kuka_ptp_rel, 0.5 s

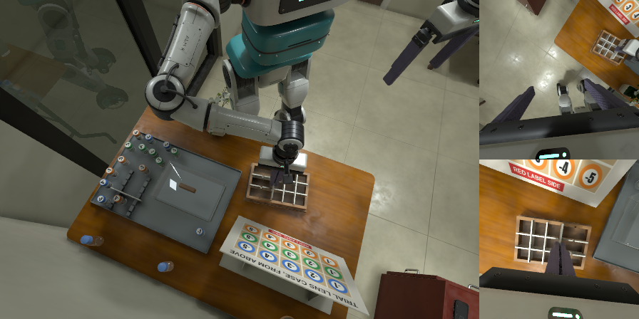R joints 77 44 -94 101 -111 80 94, 479 -219 66, 12 -8 -99, -55 -83 0, 3. L joints 106 32 -74 97 -72 112 -109, 420 133 380, 0 0 -100, 0 -100 0, 128. Torso joints 364. Base. Camera 652 -419 852, -34 15 -93, 38 93 1

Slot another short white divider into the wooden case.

R: PTP_REL {A1 -1.62, A2 -1.07, A3 -0.69, A4 -1.79, A5 -1.16, A6 -1.22, A7 -0.08}
R: GRIP(0.0)
L: PTP_REL {A1 -0.01, A2 -0.04, A3 -0.02, A4 -0.07, A5 -0.02, A6 0.00, A7 -0.04}
